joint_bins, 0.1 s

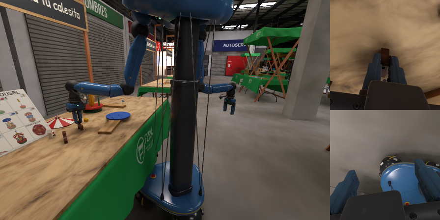R joints 96 -1 95 0 -94 4, 42 -563 771, 0 0 -100, -98 18 0, 94. L joints 82 10 90 0 -100 -55, 137 630 818, 0 0 -100, 46 -89 0, 15. Torso joints 708. Base. Camera -927 484 1168, 88 -38 -28, -40 -92 1

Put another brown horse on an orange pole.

128 128 128 128 128 128 255 128 128 130 128 126 128 0 128 128 128 128
